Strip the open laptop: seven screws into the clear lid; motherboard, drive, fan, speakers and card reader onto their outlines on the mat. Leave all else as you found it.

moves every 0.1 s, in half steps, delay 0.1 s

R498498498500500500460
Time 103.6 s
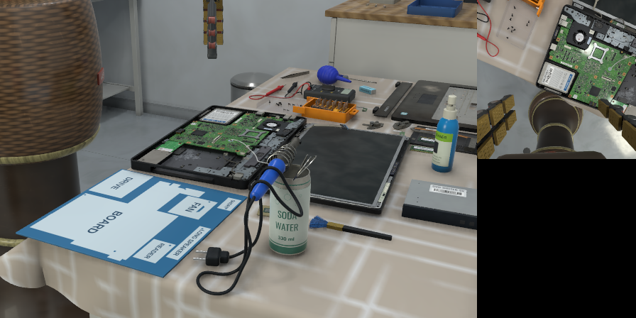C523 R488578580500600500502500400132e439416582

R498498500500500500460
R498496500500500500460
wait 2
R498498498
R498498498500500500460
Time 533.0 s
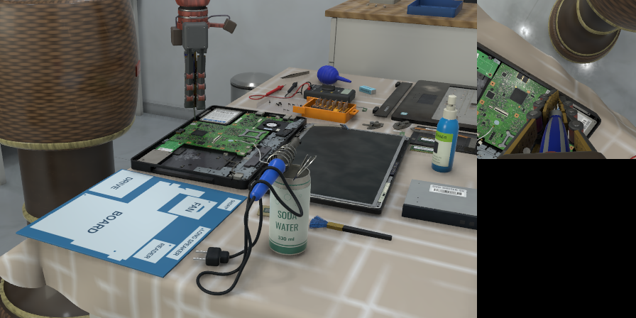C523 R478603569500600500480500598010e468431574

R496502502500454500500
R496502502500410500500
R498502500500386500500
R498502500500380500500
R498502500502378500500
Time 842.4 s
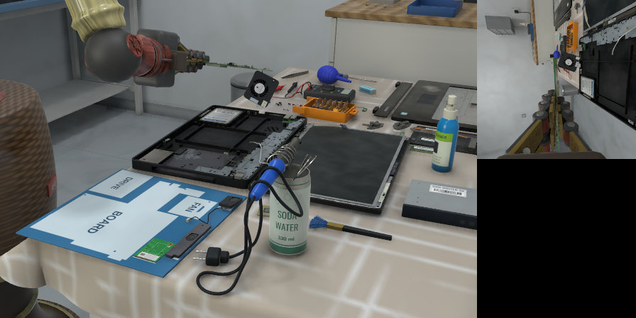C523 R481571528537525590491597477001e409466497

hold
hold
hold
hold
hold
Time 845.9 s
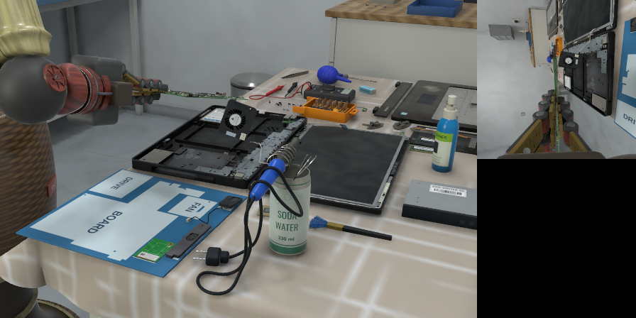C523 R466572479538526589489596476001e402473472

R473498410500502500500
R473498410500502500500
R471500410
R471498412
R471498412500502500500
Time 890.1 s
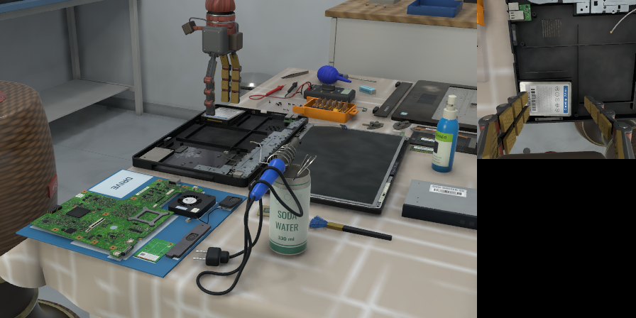C523 R493607577500600500460500408105e421466550

R498498498
hold
hold
R496510498500502500500
R494522496500504500500
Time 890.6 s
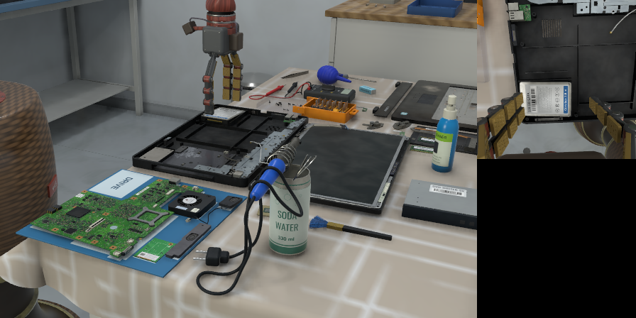C523 R493607577500600500460500409110e421467550

R492526496500504500500
R496516496502504498500
R494508496
R496504494
R496502492
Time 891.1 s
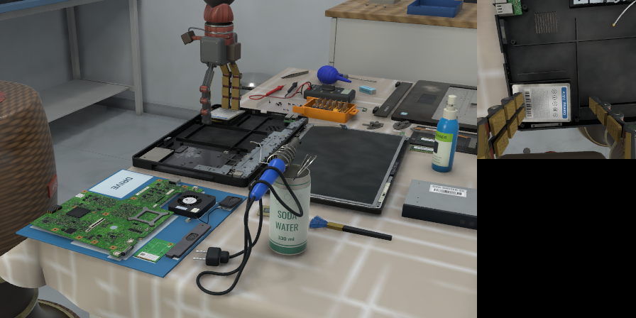C523 R492612576500600500457500410110e423468551

R496500492
R495498490
R495498488
R493498486
R493498488498498500500
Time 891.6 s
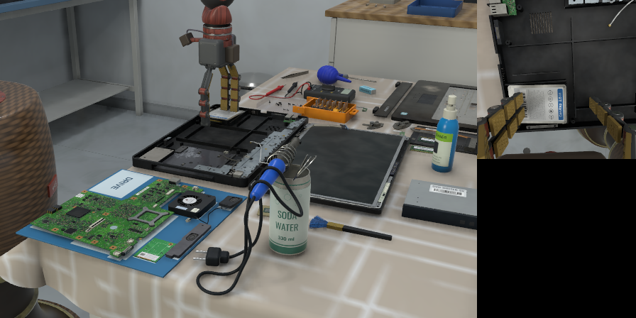C523 R491613574501600500457501410110e422468550

R494498492
hold
R498498496
hold
hold
R496498492
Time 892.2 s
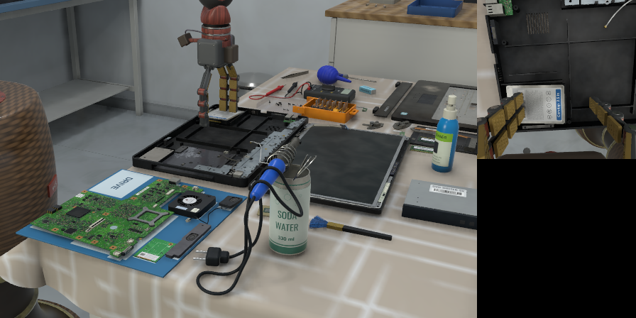C523 R491613573501600500458500409110e422468549

R493498486
R491498479
R491498479500498500500
R491498479
R491498481
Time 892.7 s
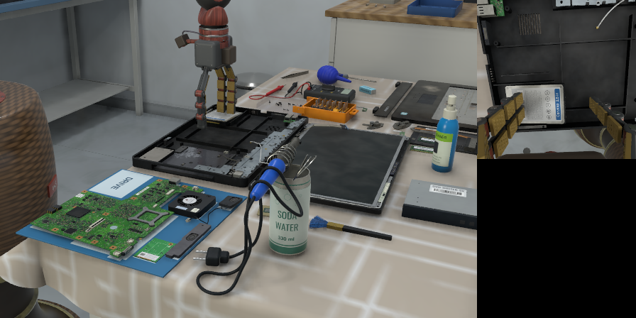C523 R489613569501600500459501409110e421467547

hold
hold
hold
R500492502496500502500
R502484506492500504500
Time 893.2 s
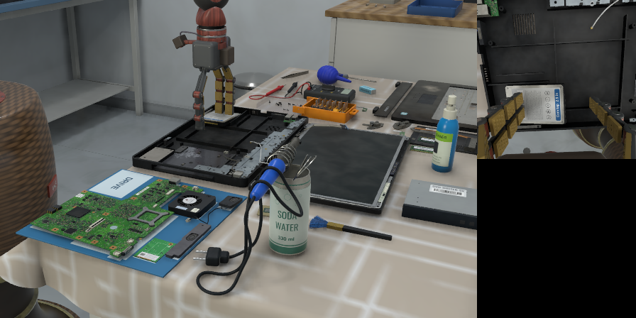C523 R488612568500600500459500409110e420466547

R507484518490500503500
R511488527490500503500
R512494533492500504500
R512496533494500504500
R507502522496498502500
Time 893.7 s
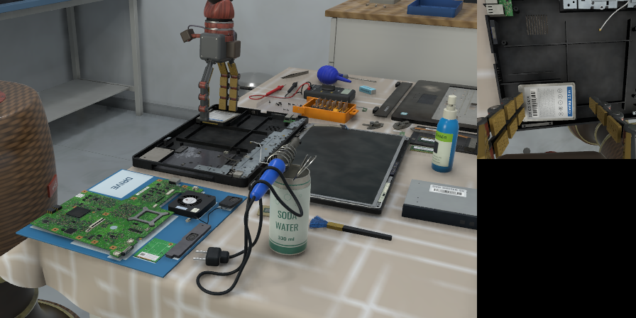C523 R491611575497600492459491409110e424469552

R501508510
R500506502500500500500
hold
hold
R498496498
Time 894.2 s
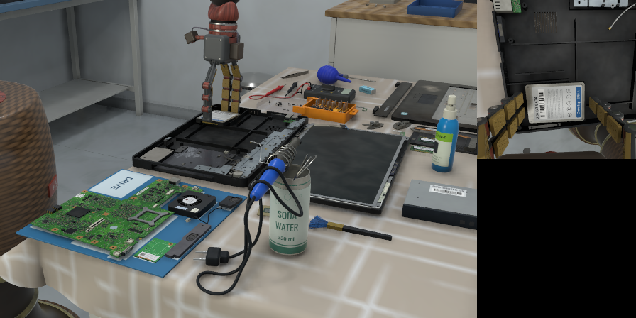C523 R492612576496599491459490409110e425470554

hold
hold
R498498498
R498500498502500498500
hold
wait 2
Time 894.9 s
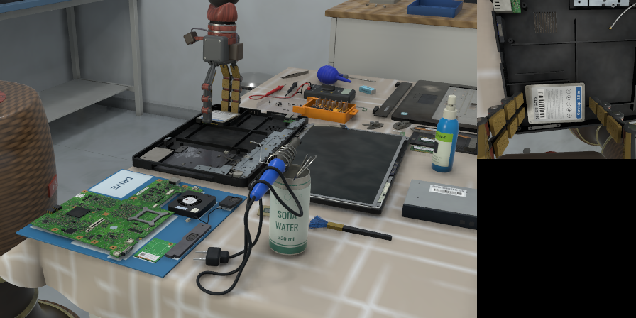C523 R492613576497600491459491409110e425470554

R498496498500500500484
hold
hold
hold
hold
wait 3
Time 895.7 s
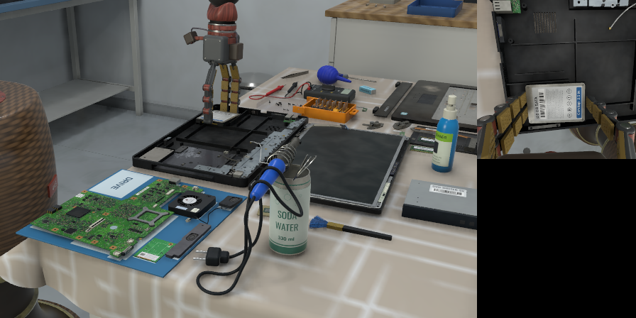C523 R492613576497600491459491409099e425470554

hold
hold
R498488500
R498478500
R498470500
R498470498
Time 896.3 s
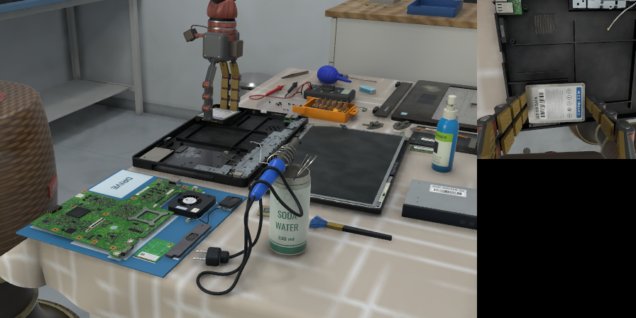C523 R492610576497600491459491409099e424469553

R500470498
R500472498
R498480498
hold
hold
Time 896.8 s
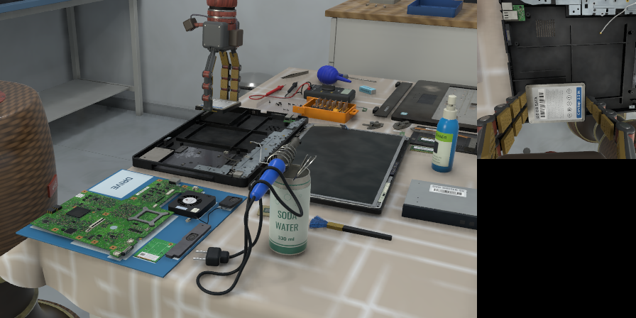C523 R492605576497600491459491409099e421466552

hold
R487482473
R475470443
R461468416502500500500
R453482401502502500500
R452492397502502500500
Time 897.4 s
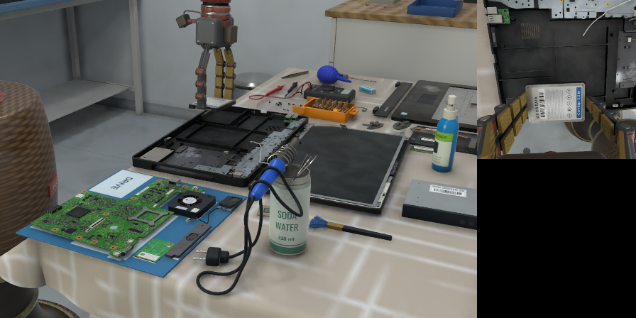C523 R487601567497600492459492409099e416462547

R452498397502502500500
R452498397502500500500
R450498397502500498500
R452498397502502498500
R450500397
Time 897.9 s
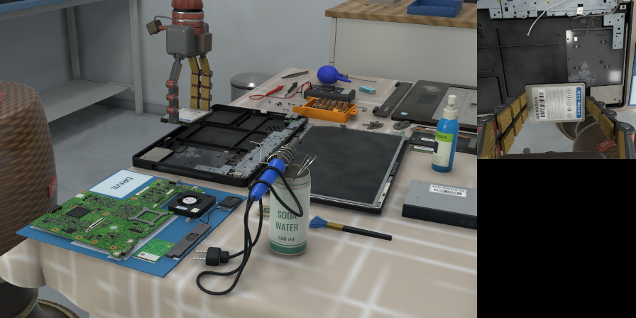C523 R475601541498600496458495409099e405455534

R452498397500502500500
R452498395502500500500
R452498395502500498500
R452500397
R453500401500502500500
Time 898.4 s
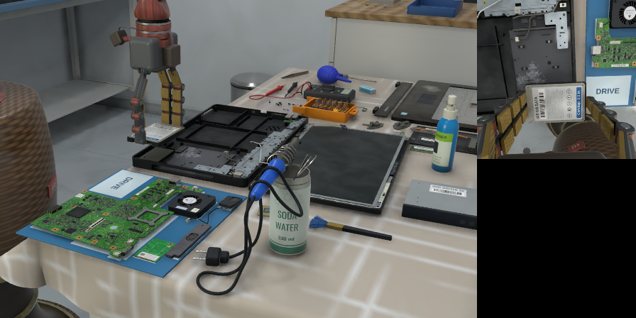C523 R462601515500600499457499410099e396452524

R457502407500502500500
R466512426500502500500
R473522444
R480530461
R486530471
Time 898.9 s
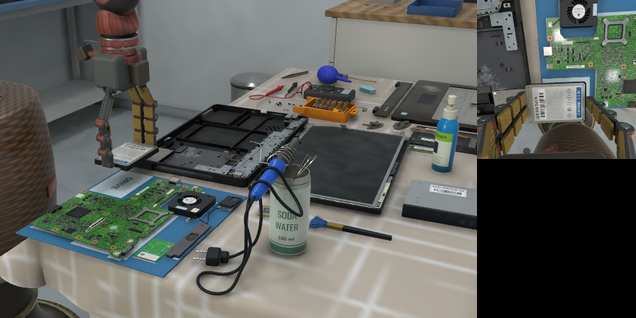C523 R452604495500600501456501410099e393452517

R491518483
R496504494
hold
hold
hold
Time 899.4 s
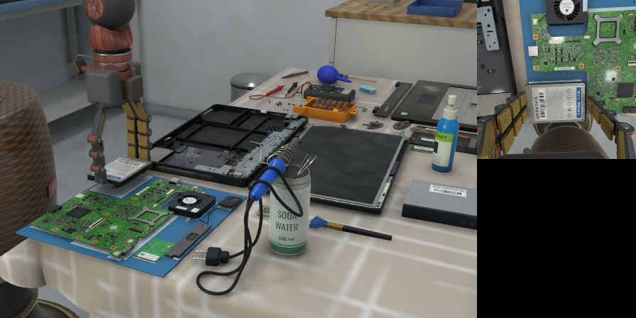C523 R450609491500600500456500410099e395454514

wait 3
R498498502
hold
hold
R500496500
hold
R498504500
R498516502
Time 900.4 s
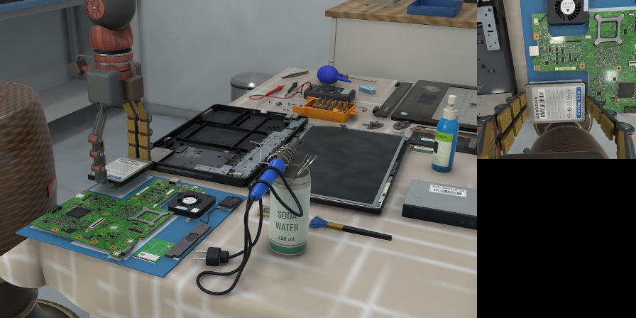C523 R451609491500600500456500410099e396454514

R498524502
R500520502
R500512500
hold
hold
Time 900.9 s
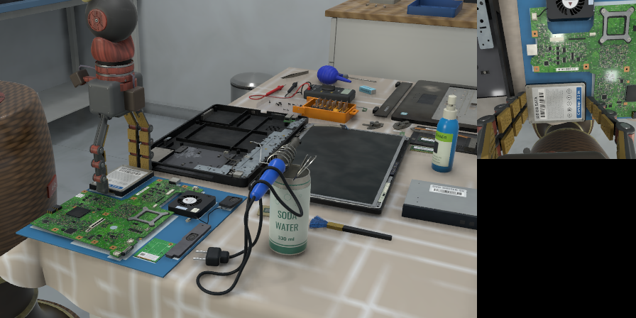C523 R451614492500600500456500410099e399457513

hold
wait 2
R498498500500500500510
R498498500500500500505
hold
hold
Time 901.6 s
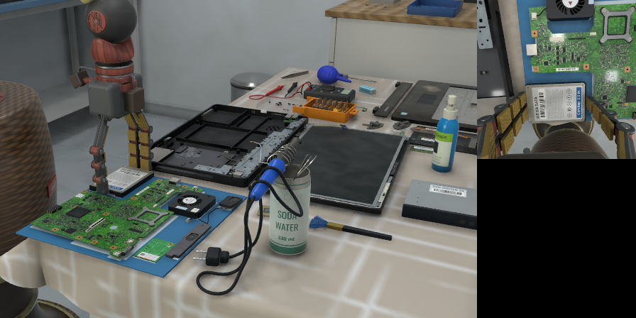C523 R451614492500600500456500410103e399457513

hold
hold
hold
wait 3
R498484500
R498470500
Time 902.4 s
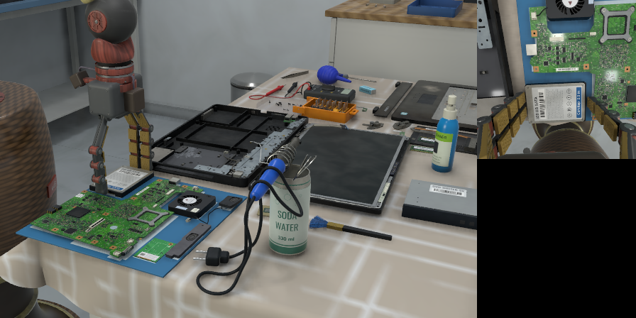C523 R450614492500600500456500410104e399456513

R498458500
R498454502
R500448500
R500448500
R498464500
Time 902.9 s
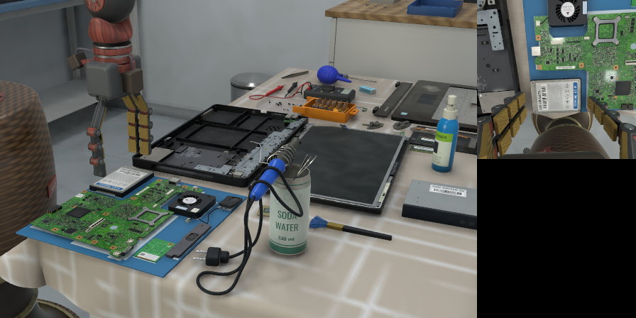C523 R450605492500600500456500410104e393452516

R498484500
hold
hold
hold
R525494523500478498460
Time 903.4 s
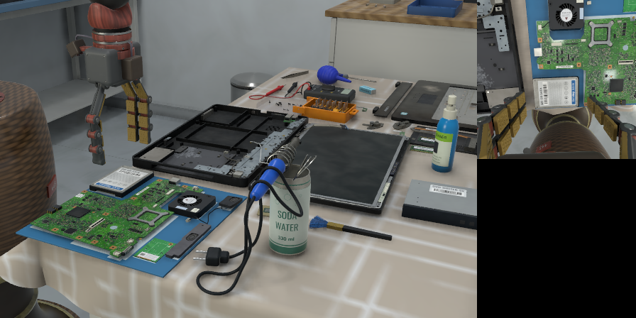C523 R450601492500600500456500410104e390450517

R553494547500456498460
R582492569500436500460
R592492579500426500500
R597490586502420500460
R597492586502418500460
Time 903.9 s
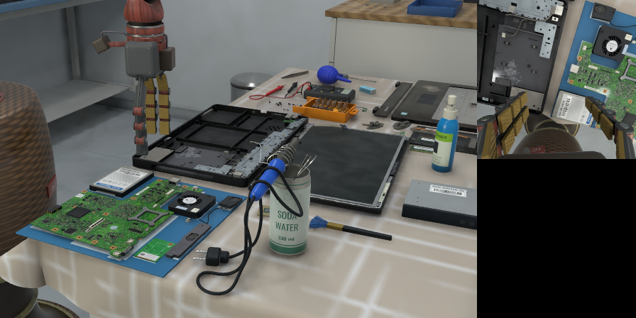C523 R468599505500600499501499400091e401453521

R599494586502414498460
R599496586502408498460
R596500583504402498460
R596502579504398498460
R592506577502398498463
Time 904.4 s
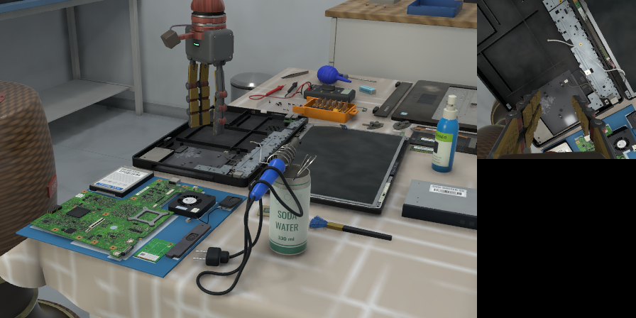C523 R491599525500600499566500424050e415458527

R588508573502404498500
R563522554502430498500
R538534532502460498500
R511528513
hold
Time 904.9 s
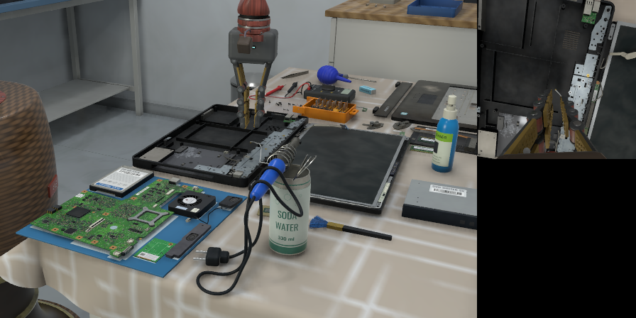C523 R510605540499600500599501485013e431468534

hold
R498496496500500498500
R500498498
hold
R500502498500490500500
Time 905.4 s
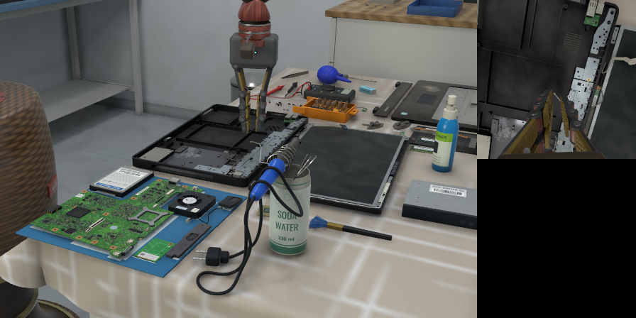C523 R510605540500600500599500485013e430468534

R498512494502472500500
R498520492502464500500
R498522494500470500500
R500518496500482500500
R498516498
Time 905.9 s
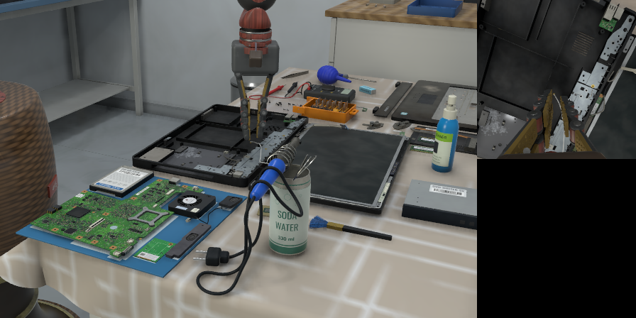C523 R511609539500600500600500504013e432470533

R498510498
hold
R496506498500500500500
hold
hold
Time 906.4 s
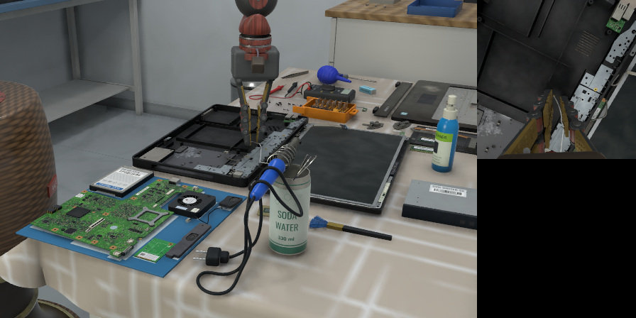C523 R511612539500600500600500508013e434472534

hold
hold
hold
R498494498
hold
hold
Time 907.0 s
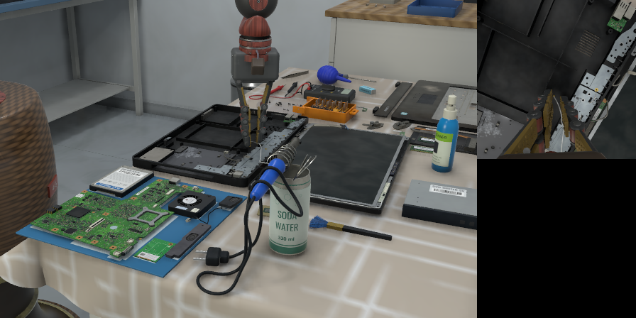C523 R511612539500600500600500508013e434472534

hold
R500496498500500500487
hold
hold
R498496498
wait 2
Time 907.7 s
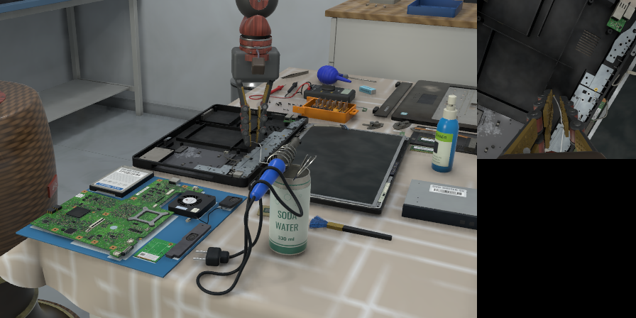C523 R511612539500600500600500508013e434472533

hold
hold
hold
hold
hold
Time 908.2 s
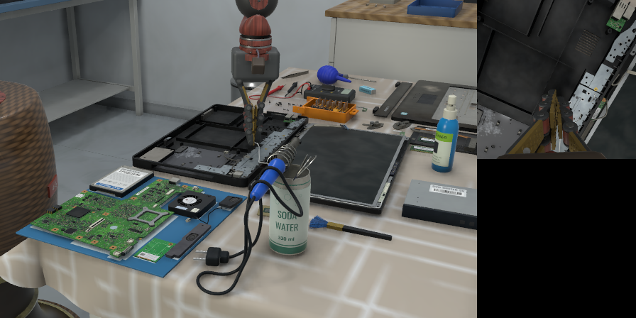C523 R511612539500600500600500508000e434471533

hold
hold
hold
hold
hold
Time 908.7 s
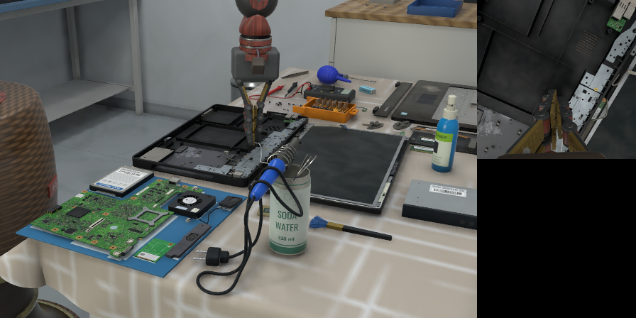C523 R511612539500600500600500508000e434471533

R498498498
hold
hold
hold
R498488500500498500500
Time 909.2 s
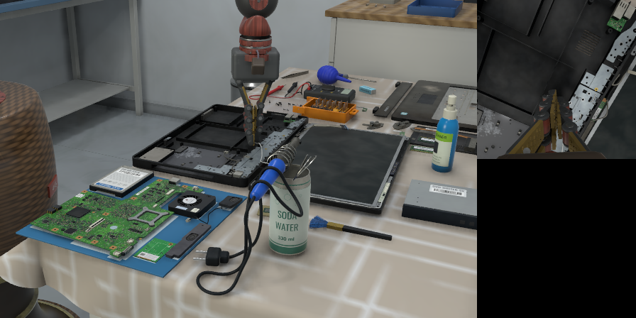C523 R511612539500600500600500508000e434472533

R496480498500494500500
R494478498500486500500
R490484495500478500500
hold
R498496498500492500500
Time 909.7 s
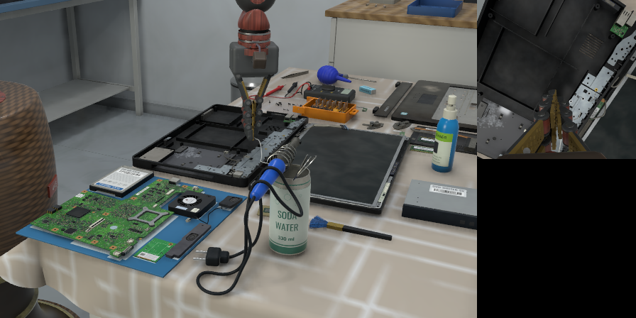C523 R509609539500600500598500519000e432469533

Re498514498
hold
hold
hold
hold
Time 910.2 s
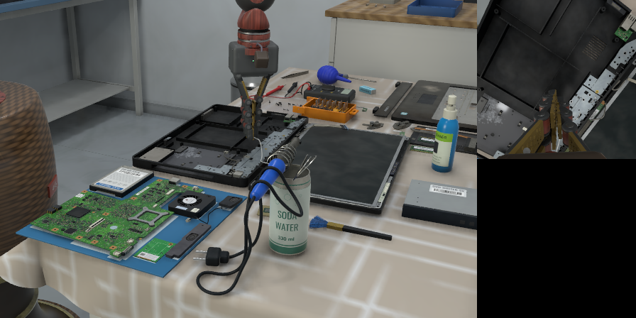C523 R510609539500600500598500520000e431470533

hold
hold
hold
hold
hold
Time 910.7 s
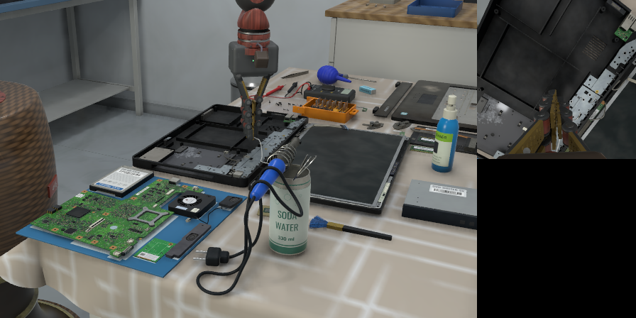C523 R510609539500600500598500520000e431470533

hold
hold
hold
hold
hold
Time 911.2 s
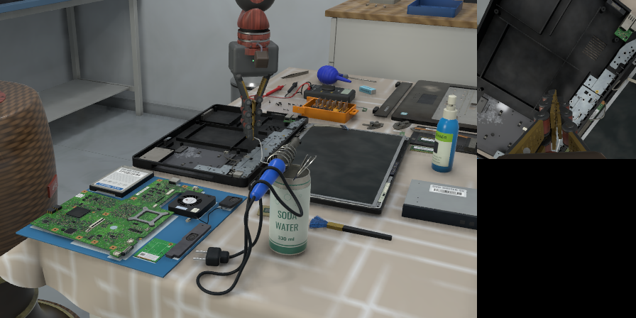C523 R510609539500600500598500520000e431470533

hold
hold
hold
hold
hold
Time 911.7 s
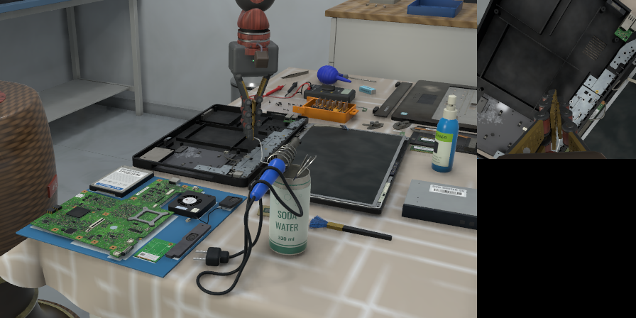C523 R510609539500600500598500520000e431470533

hold
R484496495500480498500
R472496492500460498500
R464496492502446500500
R470500492502448500500
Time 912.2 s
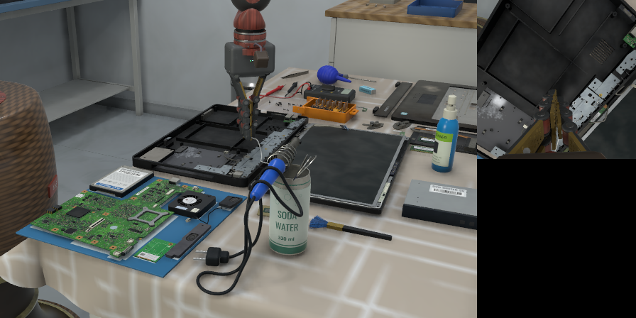C523 R506609538501600500593499537000e428468533

R478510495500464500500
R490514497500482500500
R496510498
R498502498
hold
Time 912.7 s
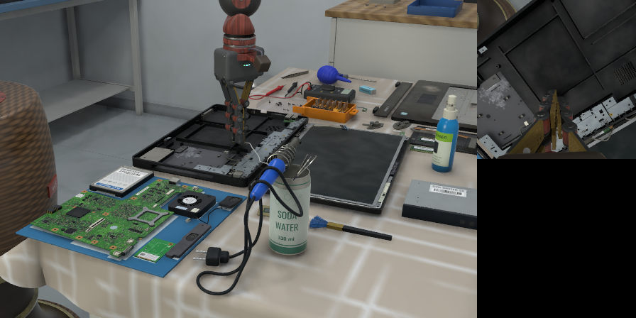C523 R503611538500600500582500557000e428469533

hold
hold
hold
R498496498500500500514
hold
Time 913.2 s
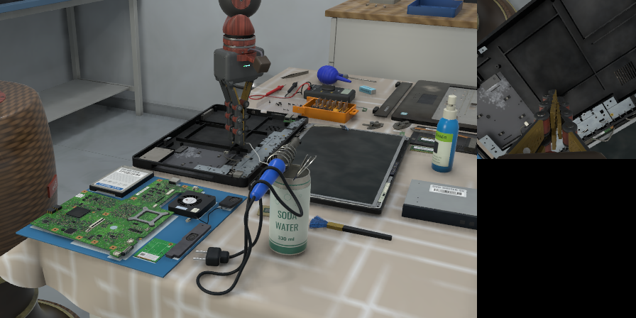C523 R503611538500600500582500557000e428469533

hold
hold
hold
hold
hold
hold
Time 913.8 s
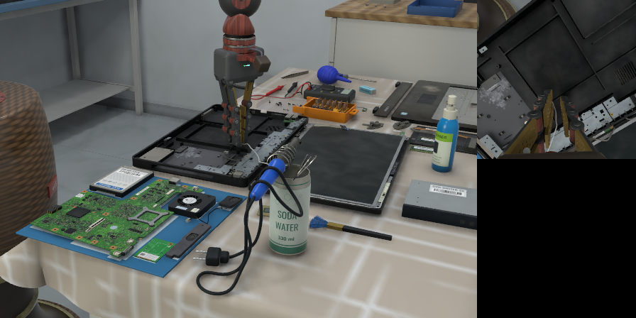C523 R503611538500600500582500557014e428468533

hold
hold
R498488498
R498476498
R500460498
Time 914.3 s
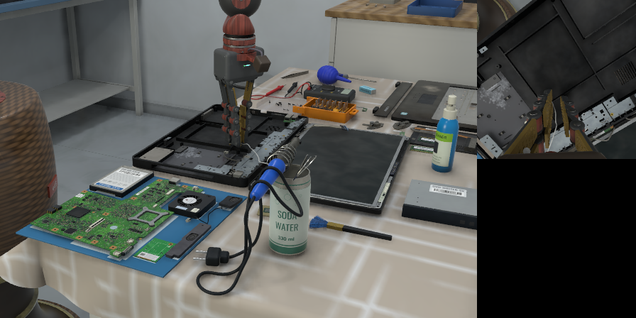C523 R503610538500600500582500557014e427467532

R500452500
R500448500
R498450498
R498466498
hold
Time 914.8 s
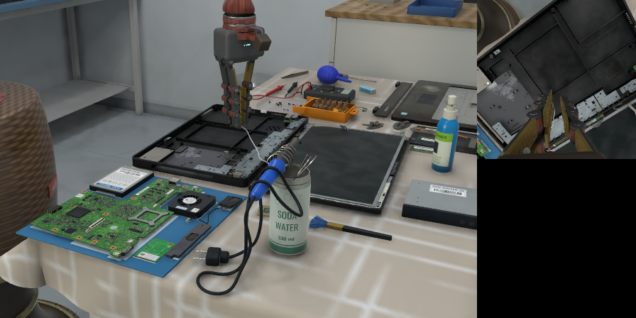C523 R503600538500600500582499557014e423463532

hold
hold
hold
R498496498
hold
